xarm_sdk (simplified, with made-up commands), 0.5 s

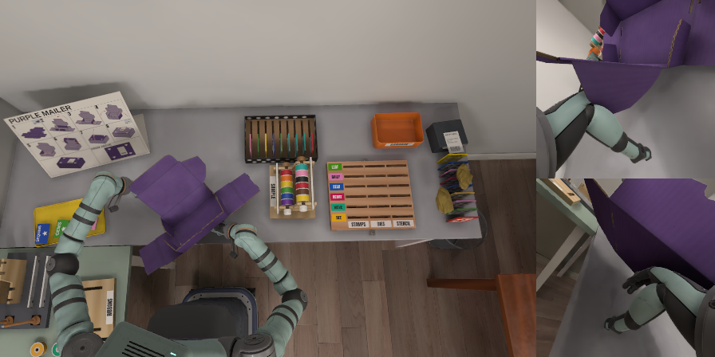R 468 -55 832, 13 30 -94, 39 86 33, 57, tips 13 5 105, 18 74 105, 4 74 105. L 597 179 891, 0 1 -100, -23 97 1, 81, tips 13 6 103, 18 -90 104, 3 -90 105. Base. Camera 276 -281 2206, 27 0 -96, -2 -100 -1
right.set_servo_cartesian([468.0, -54.8, 832.5, 160.9, -0.2, 155.5])
right.set_gripper_position(597)
right.move_thumb(12.6, 4.6, 104.6)
right.move_index(18.2, 73.9, 105.2)
right.move_middle(3.6, 73.8, 105.1)
left.set_servo_cartesian([597.4, 179.2, 891.4, 179.4, -0.1, -166.6])
left.set_gripper_position(850)
left.move_thumb(13.1, 5.7, 103.2)
left.move_index(17.7, -89.6, 104.0)
left.move_middle(3.5, -89.6, 105.0)
base.move(0.0, 0.0, 0.0)

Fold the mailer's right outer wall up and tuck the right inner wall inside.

right.set_servo_cartesian([463.1, -64.5, 830.6, 161.0, -0.2, 155.5])
right.move_thumb(12.6, 4.7, 104.6)
right.move_index(18.2, 74.1, 105.1)
right.move_middle(3.6, 73.7, 105.0)
left.set_servo_cartesian([602.1, 189.1, 872.4, 179.4, 0.0, -166.5])
left.move_thumb(13.8, 5.8, 103.4)
left.move_index(17.7, -90.4, 103.7)
left.move_middle(3.5, -90.3, 104.6)
base.move(-0.1, 0.0, 0.0)
